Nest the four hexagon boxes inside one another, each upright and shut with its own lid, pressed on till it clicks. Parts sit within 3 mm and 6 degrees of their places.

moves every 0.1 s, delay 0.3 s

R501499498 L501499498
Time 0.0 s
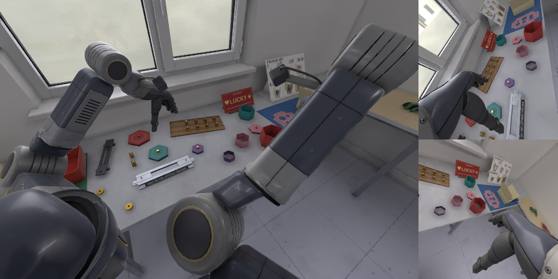C542 R556567331500600500540500592096t515488623i521606624m504606625r487607622l472604602e498563273 L461578365500600500460500408096t515512623i521394624m504394625r487393622l472396602e398575309

hold
Ri501500500r500489501l500498501 L500499499
R500500499i502500500m501500500r500458494l502476507 L500499499
Rm502500500r502437467l506446496
Rm502500500r503452448l507440467
Ri501500500l505464455
Rl501491466
Rl500501485
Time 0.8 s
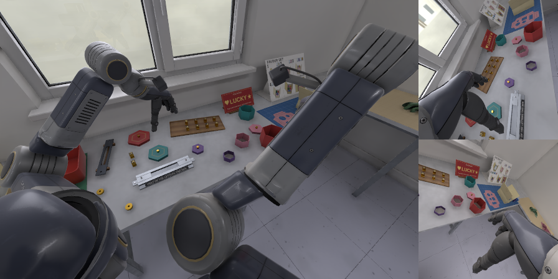C542 R556567331500600500540500592096t515488623i523605624m505606625r488560612l475574609e498563273 L461578365500600500460500408096t515512623i521394624m504394625r487393622l472396602e398575309

Rt500501500i500499500m500499500r500500495
R501507498t500509501i500488501m500491500l500501498 L503504503
R501518498t500511501i500485501m500488500 L507512510500499500500
R500532499t500514501i500487500m500488500 L511522518500497500500
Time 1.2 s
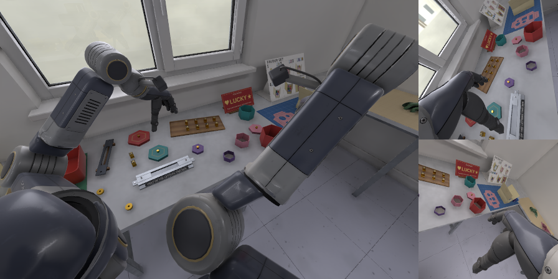C542 R556567331500600500540500592096t515488623i524605624m506606625r490540570l479538562e498563273 L461578365500600500460500408096t515512623i521394624m504394625r487393622l472396602e398575309

R501545499t500512500i500489500m500488500e495531490 L515530526501495500500
R501551499t500512500i500488500m500488500e494534486 L517534530501495500500
R500552499t500513500i500488500m500488500e496534485 L517534530500495500500
R501544498t500512500i500488500m500488500e497528486 L515529525501496500500
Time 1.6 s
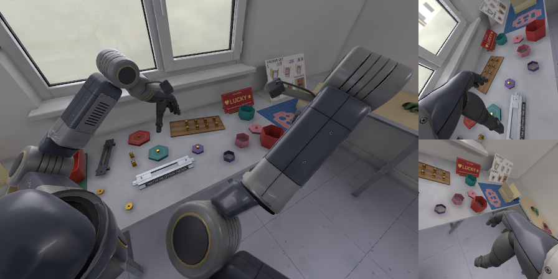C542 R556575331500600500540500592078t515500624i524590625m506594625r490540566l478539560e497569272 L464584370500600499462499408096t515512623i521394624m504394625r487393622l472396602e400577311

R501532498t500510500i500488500m500488500e499522489 L511522518501497500500
R500518498t500509500i500490500m500488500 L507512510
R500507498t500509500i500495500m500493500 L503504503
Rt500505500i500497500m500495500
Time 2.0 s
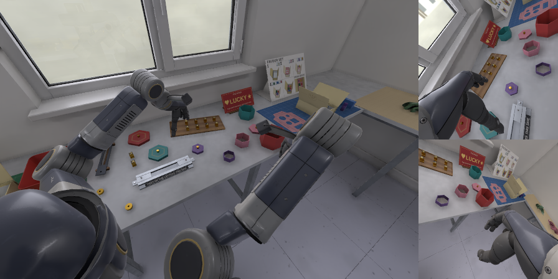C542 R556597331500600500540500592046t515516624i524575625m506579625r490540566l478539560e495583265 L471599383500600499468499405096t515512623i521394624m504394625r487393622l472396602e407583316

Rt500504500m500496500
Rt500502499i500498499m500498499
Rt501510497i499495498m500495498r500501498l501500498
Rt500503500i500499500m500498500r500501500l501500500
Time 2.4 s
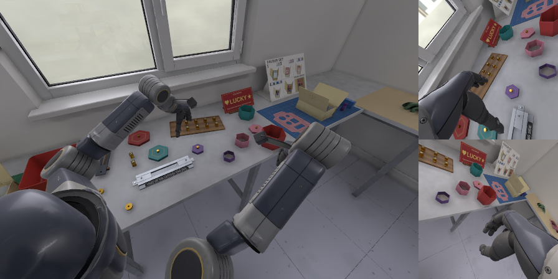C542 R556602330500600500540500592026t515526625i524566625m506567625r490540566l478539560e495587264 L472602386500600499470500405096t515512623i521394624m504394625r487393622l472396602e408584317

R501499498t500506499i500497500m500497499r500500498l500500498 L501498498
Rt501510497i500495499m500495498r500500497l500500497
Rt500496501i500503501m500502501r500500501l500500501 L501498498
Rt499493502l500500502
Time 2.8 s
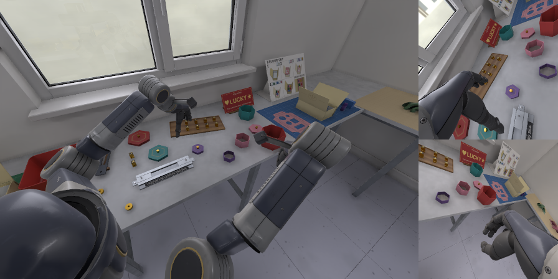C542 R556602330500600500540500592015t516533623i523562624m506563624r490541565l479539559e495586264 L472602386500600500470500405096t515512623i521394624m504394625r487393622l472396602e408584317

hold
B501500501
B505498508
B513496519
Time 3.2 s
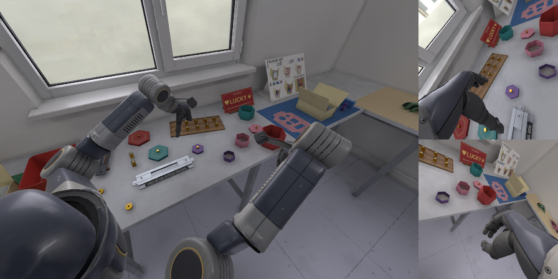C542 R556602330500600500540500592016t515532624i523563625m506563625r490540565l479539559e495586264 L472602386500600500470500405096t515512623i521394624m504394625r487393622l472396602e408584317

B523494532
B531492544
B538489554
B544488562
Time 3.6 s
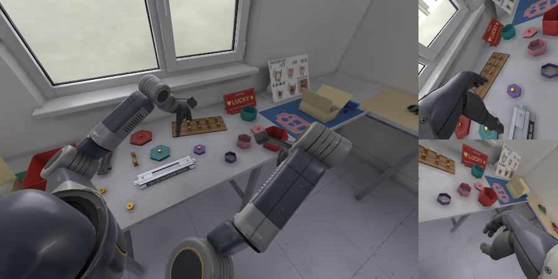C541 R557602331500600500540500592020t515529624i523565626m506564625r490541566l478539559e496587265 L473602386500600500470500405096t515512623i521394624m504394625r487393622l472396602e409584318

B548488568
B550488572
R499499499 B552488574
B552488574
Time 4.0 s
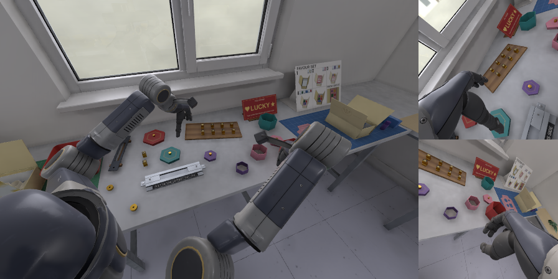C541 R557602331500600500540500592020t515529624i523565626m506564625r490541566l478539559e495586264 L473602386500600500470500405096t515512623i521394624m504394625r487393622l472396602e409584318

B549488571
B545488565
B541489558
B535491550
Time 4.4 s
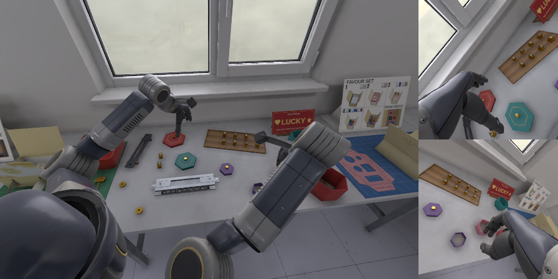C542 R556602330500600500540500592020t515529624i523565626m506564625r490541566l478539559e495586264 L472602386500600500470500405096t515512623i521394624m504394625r487393622l472396602e408584317

L500499498 B527493539
B518495527
B509497514
hold
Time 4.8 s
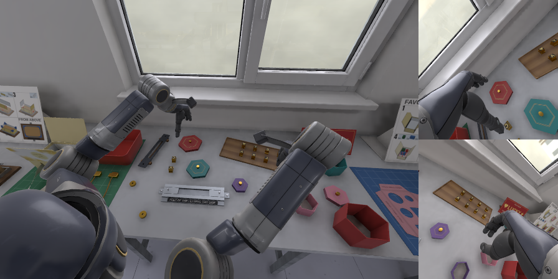C542 R556602330500600500540500592020t515529624i523565626m506564625r490541566l478539559e494586263 L472602386500600500470500405096t515512623i521394624m504394625r487393622l472396602e408584317

hold
hold
hold
hold
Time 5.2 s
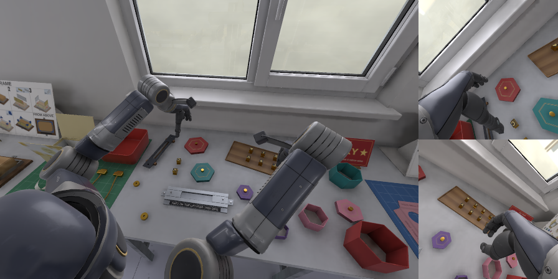C542 R556602330500600500540500592020t515529624i523565626m506564625r490541566l478539559e495586263 L472602385500600500470500405096t515512623i521394624m504394625r487393622l472396602e408584316

R495509501500498500500
R488519502500496500500
R482530505500494500500
R478537507501492500500
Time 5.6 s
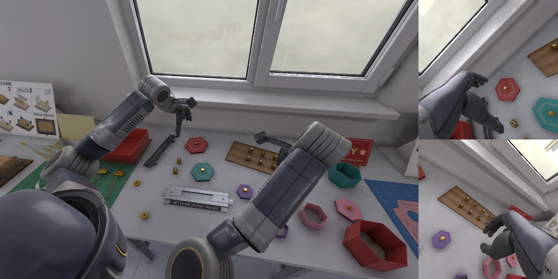C542 R556602330500600500540500592020t515529624i523565626m506564625r490541566l478539559e495586264 L472602386500600500470500405096t515512623i521394624m504394625r487393622l472396602e408584317

R476542508501490500500e500522480
R475543508500489500500e501519482
R476542508500490500500e503519483
R479540507501491501500e505519485
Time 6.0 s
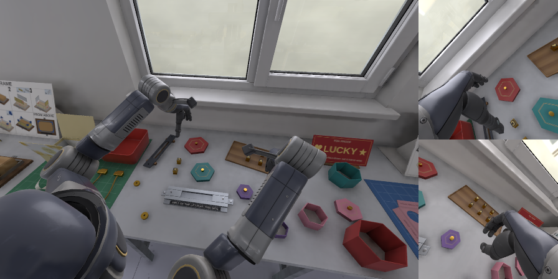C542 R549614333500600500532500595020t515529624i523565626m506564625r490541566l478539559e495595257 L472602386500600500470500405096t515512623i521394624m504394625r487393622l472396602e408584317

R486533504501494501500e505515489
R493524501500497500500
R498512500500498500500
R500503499
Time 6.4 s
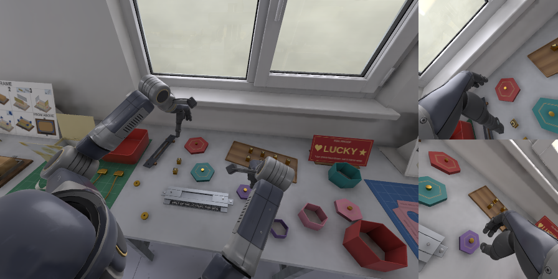C542 R538633337500600500517500599020t515529624i523565626m506564625r490541566l478539559e496603249 L472602386500600500470500405096t515512623i521394624m504394625r487393622l472396602e408584317

hold
hold
hold
R499504497
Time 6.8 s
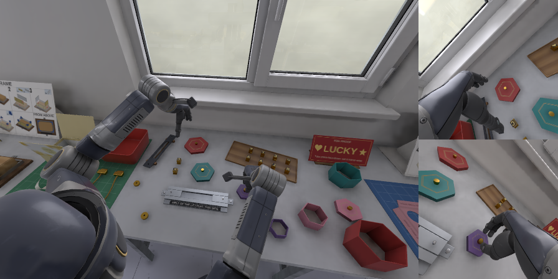C542 R537640338500600500513500599020t515529624i523565626m506564625r490541566l478539559e497606248 L472602386500600500470500405096t515512623i521394624m504394625r487393622l472396602e408584317

R498508496t500504500i500495500m500496500
R499509497t500505500i500494500m500495500
R500508498t500505500i500493500m500495500
R500505499t500504500i500493500m500495500
R500502499t500504500i500493500m500495500
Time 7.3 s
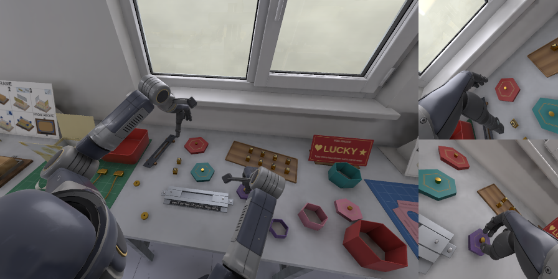C542 R536642337500600500513500599019t515530624i523564626m506563625r490541566l478539559e497607246 L472602386500600500470500405096t515512623i521394624m504394625r487393622l472396602e408584317

Rt500499500i500499499m500495500
Rt500502500i500498499m500499500
Rt501507498i499494498m500498498r500500499
Rt501510497m500498498r500500497l500500497
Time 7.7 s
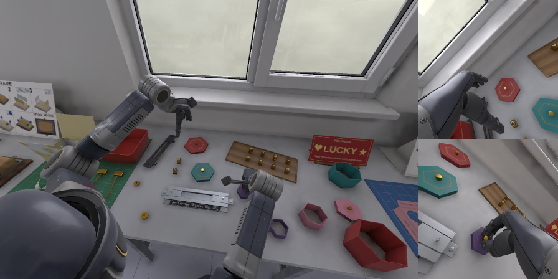C542 R536644337500600500513500599008t515534625i524557627m506557626r490541566l478539559e498609245 L472602386500600500470500405096t515512623i521394624m504394625r487393622l472396602e408584317

R500498499t501510497i499493498m500497498l501500497
R500489499t501508498i499494498r500500497
R501477498t501508498r500500497l501501498
R504470494l500500498e493487507
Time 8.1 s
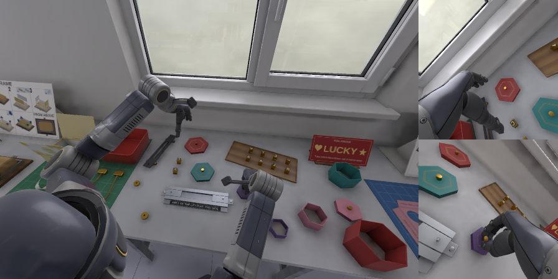C542 R536644337500600500513500599006t515534625i524555626m506556625r490541565l478539559e498609245 L472602386500600500470500405096t515512623i521394624m504394625r487393622l472396602e408584317

R508469487r500500497l500500498e493488506
R517476474500499500500l500500498e496496499
R525486462e500504494
R528491456r499501498l500501499e502507492
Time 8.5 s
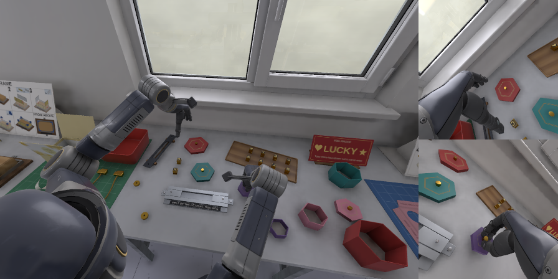C542 R536636336500600500513500599005t514535625i525555626m506556625r490540561l479540555e496605247 L472602386500600500470500405096t515512623i521394624m504394625r487393622l472396602e408584317

R528493455500499500500e504507495
R528493456e506506499
R526493458499499500500e507506503
R522495467t502509497r500501499l500500499e507504506
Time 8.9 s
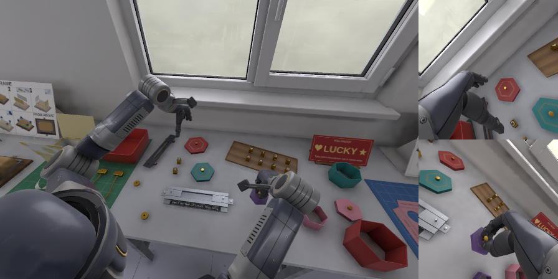C542 R546628322500600500513500599005t514535625i525555626m506556625r490541559l479540553e495606245 L472602386500600500470500405096t515512623i521394624m504394625r487393622l472396602e408584317

R515497477
R508498487
hold
hold
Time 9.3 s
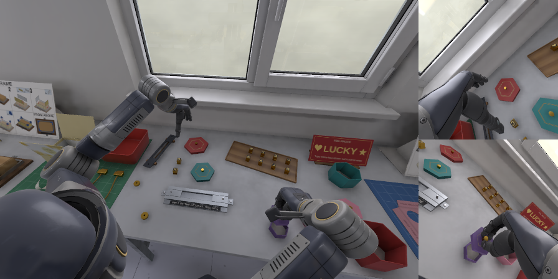C542 R556626305500600500511500599005t515535625i525555626m506556625r490541558l478541553e498609245 L472602386500600500470500405096t515512623i521394624m504394625r487393622l472396602e408584317

hold
R501507499500500501500
R501514499501501502500
R501519499502502502500
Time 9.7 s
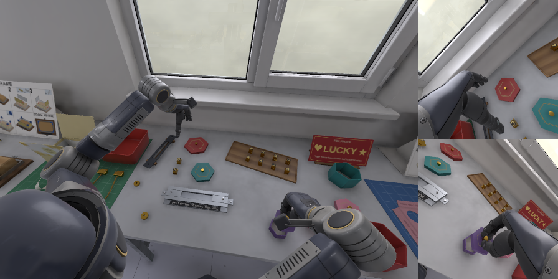C542 R558625302500600500511500599005t515535624i525555626m506556625r490542557l478541552e498609246 L472602386500600500470500405096t515512623i521394624m504394625r487393622l472396602e408584317

R501522498502503502500
R501521498502503501500
R500519498502502501500
R500514499
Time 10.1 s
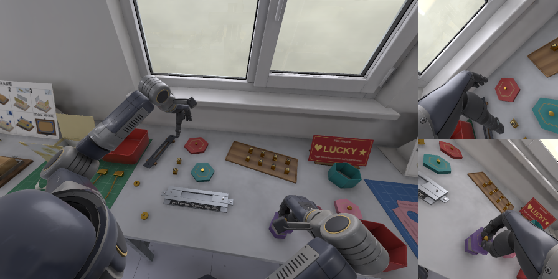C542 R558631302498600501513499599005t515535624i525555626m506556625r490542557l478541552e498611242 L472602386500600500470500405096t515512623i521394624m504394625r487393622l472396602e408584317

R501509499
R501505499
hold
Rt503509498i498494498m500497499
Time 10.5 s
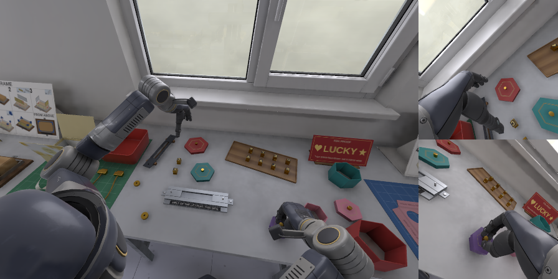C542 R558639302496600503516497599005t515535624i525555626m506556625r490542557l478541552e498613236 L472602386500600500470500405096t515512623i521394624m504394625r487393622l472396602e408584317

hold
R500500499
R500503499
R500507499
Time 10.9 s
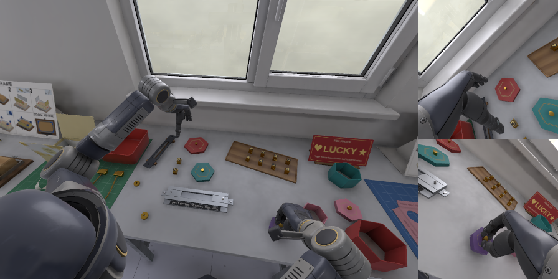C542 R558641302496600503516497599005t515535624i525555626m506556625r490542557l478541552e498613235 L472602386500600500470500405096t515512623i521394624m504394625r487393622l472396602e408584317

R501509499
R501512499
R500514499t500508498
R500515499
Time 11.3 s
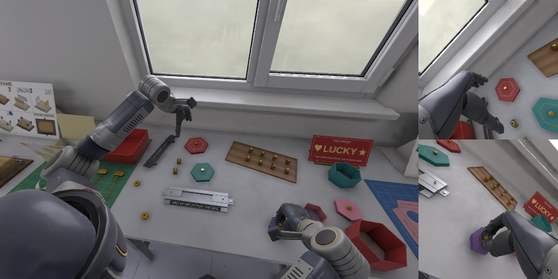C541 R558641302496600504516497599005t515535625i525555626m506556625r490542557l478541552e498613234 L472602386500600500470500405096t515512623i521394624m504394625r487393622l472396602e408584317

R501516500
hold
hold
R501504500e497498501
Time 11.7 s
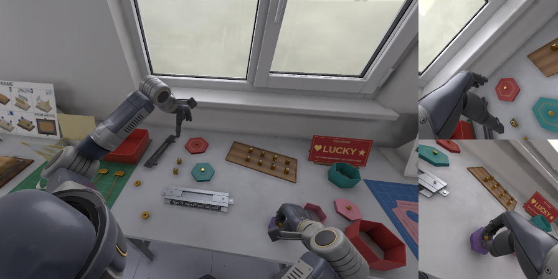C541 R559641302497600504516496599005t515536624i525556626m506556625r490542557l478541552e499614235 L473602386500600500470500405096t515512623i521394624m504394625r487393622l472396602e409584318

R503492500e499497509
R513477503500503500500e505497523
R523466505501506500500e511494539
R534467507501509500500e517491550
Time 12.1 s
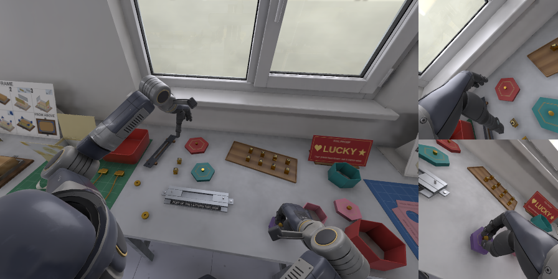C541 R559641302496600503516498599005t515536624i525556626m506556625r490542557l478541552e498613236 L473602386500600500470500405096t515512623i521394624m504394625r487393622l472396602e409584318

R542473510501511500500e522489553 L500499498
R547483512501511500500e527489548
R547491512501510500500e528490540
R538496509501507500500e523493529
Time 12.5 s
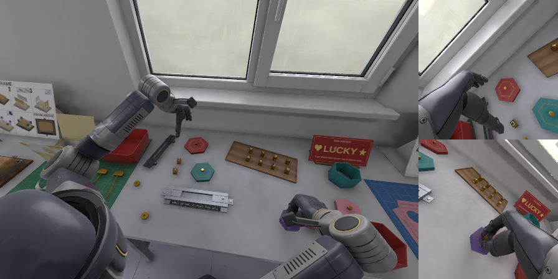C541 R568629304496600503524498597005t514535625i524555626m506556625r490542557l478541552e503611251 L472602386500600500470500405096t515512623i521394624m504394625r487393622l472396602e408584317

R526498506501504499500
R513499502500502499500t502508497i498494498
R504499499500501500500
hold
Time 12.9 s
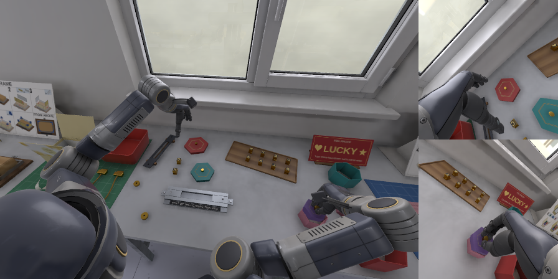C542 R587624309496600505538497593005t514535625i524555626m506556625r490542557l478541552e514606269 L472602386500600500470500405096t515512623i521394624m504394625r487393622l472396602e408584317

R500500499
hold
hold
hold
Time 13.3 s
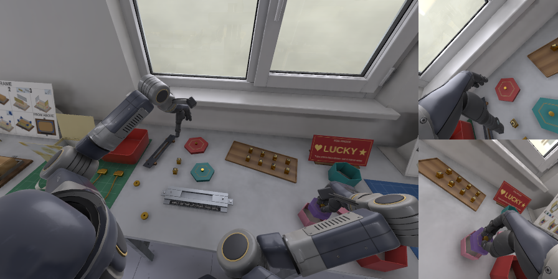C542 R590624310497600505539497592005t515535624i524555626m506556625r490542557l478541552e517606271 L472602386500600500470500405096t515512623i521394624m504394625r487393622l472396602e408584317

R500501499
hold
hold
hold
R501506498501500500500
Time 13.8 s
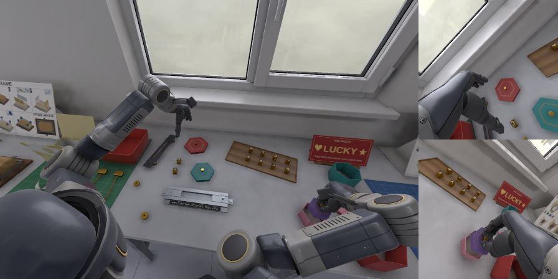C542 R590624310497600505539497592005t515535624i524555626m506556625r490542557l478541552e517606271 L472602386500600500470500405096t515512623i521394624m504394625r487393622l472396602e408584317

R502513498502500501500
R502520498
R501524498501500500500
R501523499e496508488
R501520499e497505491
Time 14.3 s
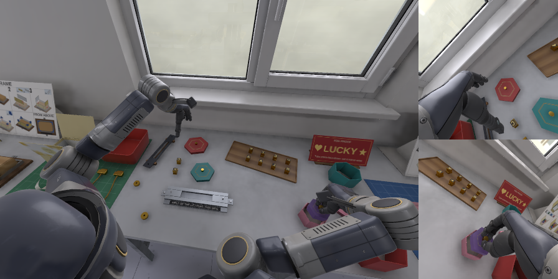C542 R590627310496600506539496592005t515535624i524555626m506556625r490542557l478541552e516607269 L472602386500600500470500405096t515512623i521394624m504394625r487393622l472396602e408584317

R500516499
R500510499
R500505499
hold
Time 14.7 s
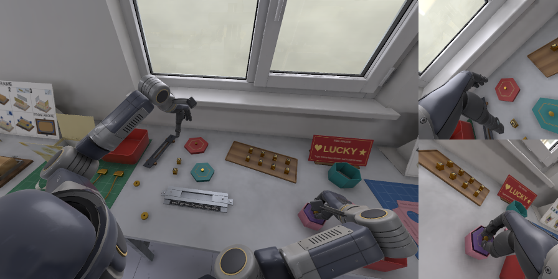C542 R590638310496600507539495592005t515535624i524555626m506556625r490542557l478541552e515611264 L472602386500600500470500405096t515512623i521394624m504394625r487393622l472396602e408584317

hold
Rt502506499i499496499
R501500499t501502500i500499500m500499500
Rt500499500i500501500m500501500
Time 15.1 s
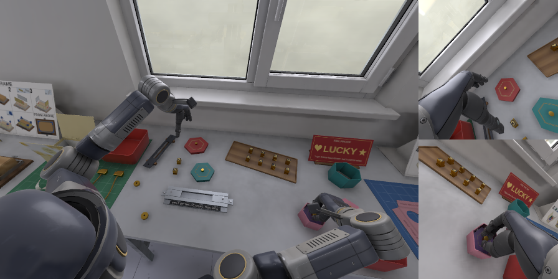C542 R591640310497600507540495592005t515535624i524555626m506556625r490542557l478541552e515612263 L472602386500600500470500405096t515512623i521394624m504394625r487393622l472396602e408584317

Rt500498500i500502500m500502500
R500500499t500496500i500503500m500504500
R500499499t500495500i500504500m500505500
R500496499t500492500i499509499m500507500r500499504l500499503
R500494499t500493500i499507499m500505500
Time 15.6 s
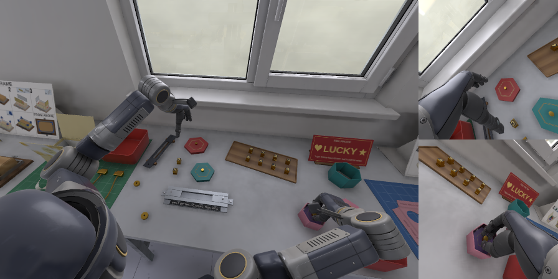C542 R591640310497600507540495592008t515534624i524557627m506557625r490542557l478541552e515612263 L472602386500600500470500405096t515512623i521394624m504394625r487393622l472396602e408584317

Rt500499500i500504499
Rt500502500r500500502l501500502
Ri500499500r500500502
Rr500500502l501500502
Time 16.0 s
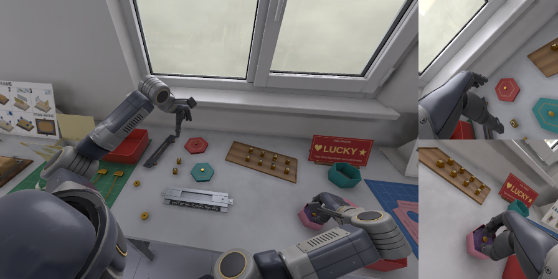C542 R590639310497600507539495592023t515527624i524565626m506564625r490541560l478540554e515612263 L472602386500600500470500405096t515512623i521394624m504394625r487393622l472396602e408584317

R502498498r500500502
R506491499500501500500r500500502l500500502
R512485501500502500500r500500502
R528489505499505500500l500500502
R543496508498508500500r500499501e529489529
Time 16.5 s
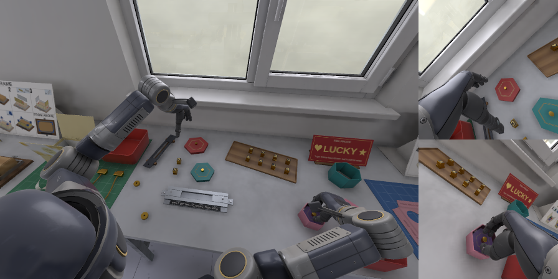C542 R591638310497600507539495592021t515529624i524565626m506565625r490541563l479540557e515612264 L472602386500600500470500405096t515512623i521394624m504394625r487393622l472396602e408584317

R551502510497511499500r500499501e532488528
R552504510497512498500l501499500e533490523
R551505510498511498500e534491519
R547507509498510498500e533492514
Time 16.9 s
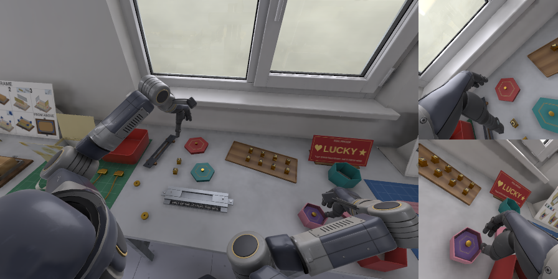C542 R602634313497600505546497589021t515529624i524564626m506565625r490541565l478540559e524608273 L472602386500600500470500405096t515512623i521394624m504394625r487393622l472396602e408584317

R534512506499507499500
R518515503500503499500
R507511500500501499500
hold
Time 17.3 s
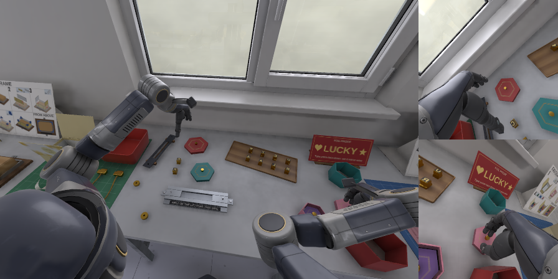C542 R624636317499600500560500580021t515529624i524564626m506565625r490540566l479539559e539604282 L472602386500600500470500405096t515512623i521394624m504394625r487393622l472396602e408584317

hold
hold
R500504500
R501508500t500504500i500495500m500495500
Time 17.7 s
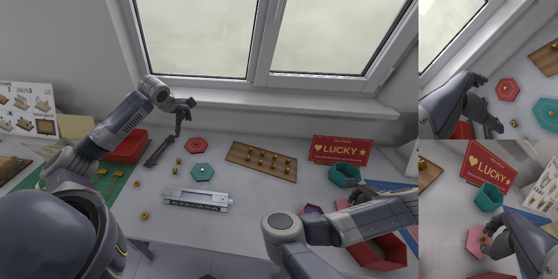C542 R629641318500600500562500578021t515529624i524564626m506565625r490540566l479539559e542605282 L472602386500600500470500405096t515512623i521394624m504394625r487393622l472396602e408584317

R501508499
R501506499t500504500i500494500m500494500
R500504499t500504500i500494500m500494500
R500501499t500504500i500494500m500494500
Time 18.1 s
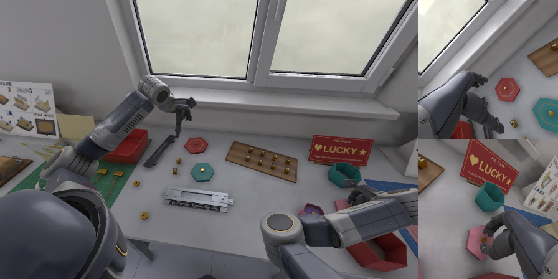C542 R629643318500600500562500578019t515529624i524563626m506564626r490540566l479539559e542606281 L472602386500600500470500405096t515512623i521394624m504394625r487393622l472396602e408584317

Rt500499500i500494500m500494500
Rt500502499i500498499m500498499
Rt501508498i499497498m500498498r500501498l500501499
Rt501511497r500500497l500500497
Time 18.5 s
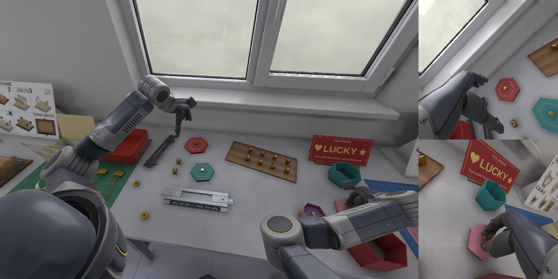C542 R629644318500600500562500578008t515533625i524556626m506557626r490540566l479539559e542606281 L472602386500600500470500405096t515512623i521394624m504394625r487393622l472396602e408584317

R500498499m500497499r500500497
R500490499t500508498i499496499m499496498r500500497l501500497
R499480499500498500500t500507498r500500497
R497468498500494500500r500500497l501501498e504485511
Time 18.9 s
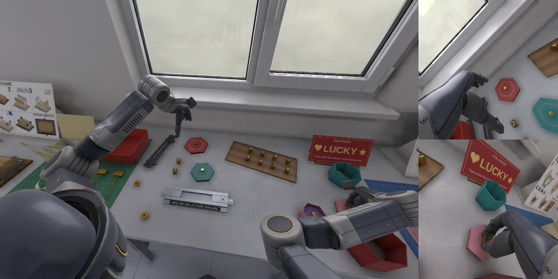C542 R629644318500600500562500578007t515534624i524555625m507556626r490540564l479539558e542606280 L472602386500600500470500405096t515512623i521394624m504394625r487393622l472396602e408584317

R494459497500491500500
R490459497500490500500r500501498l500501498
R484465496500489500500
R473477494500488501500
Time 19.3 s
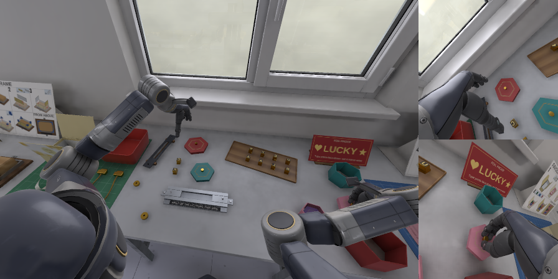C542 R629636318500600500559500581006t515535624i524555626m506555625r490540561l479540555e542603283 L472602386500600500470500405096t515512623i521394624m504394625r487393622l472396602e408584317

R463489492500486501500r499501499l500501499e481500497
R457496491500486500500e475505492
R454499491500486500500e473508488
R455501491500488501500e473509486
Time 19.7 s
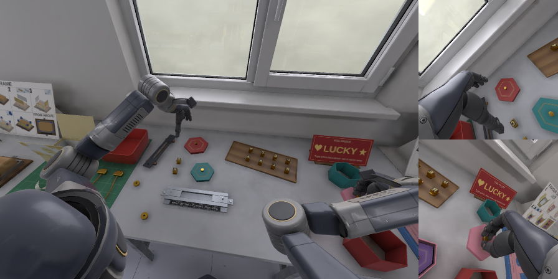C542 R621621317500600500545500589006t515535624i524555626m506555625r490541559l479541553e542598286 L472602386500600500470500405096t515512623i521394624m504394625r487393622l472396602e408584317

R459501491500490501500e475509485
R468501492500492501500e480507487
R478500494500495501500e486504491
R489500497
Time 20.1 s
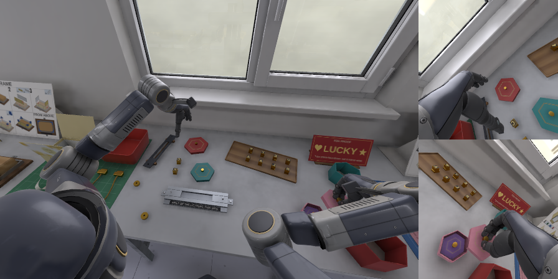C542 R601620313501600500526500597006t515535624i524555626m506555625r490541558l478542552e530602281 L472602386500600500470500405096t515512623i521394624m504394625r487393622l472396602e408584317

hold
hold
hold
hold
